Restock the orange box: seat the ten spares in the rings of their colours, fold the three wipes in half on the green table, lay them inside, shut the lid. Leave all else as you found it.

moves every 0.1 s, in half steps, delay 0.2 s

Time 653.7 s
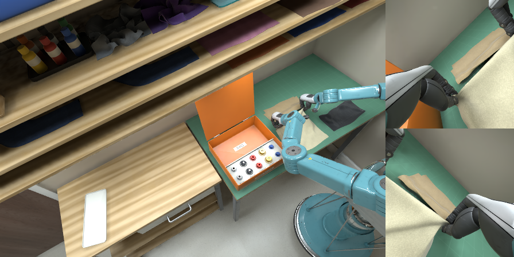C556 R630781454500600500451500587000t513535624i517547624m503545625e709710412 L587781427500600500550500413000t515466624i522453625m505455624e575709340

R507486481 L505484485e480488490
R508484479 L505484480e482492487
R511486478500498500500 L507484481e485494486
R511486478 L507484481
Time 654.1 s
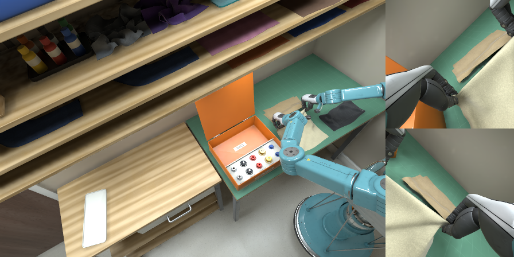C556 R631779451500600500451500587000t513535624i517547624m503545625e712710413 L588779424500600500550500413000t515466624i522453625m505455624e573708339

R511490477 L510486480
R510490476 L508486479
R511490477 L508488479
R511490477 L511488478
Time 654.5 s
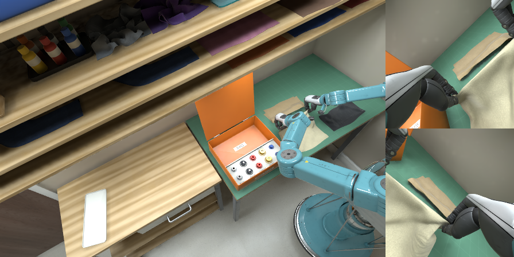C556 R634776446500600501450499587000t513535624i517547624m503545625e716709414 L590775420500600500549500413000t515466624i522453625m505455624e570707336

R512492475 L511490477
R512494475e515496505 L511492477
R511494474 L510494476
R510494476 L510494476
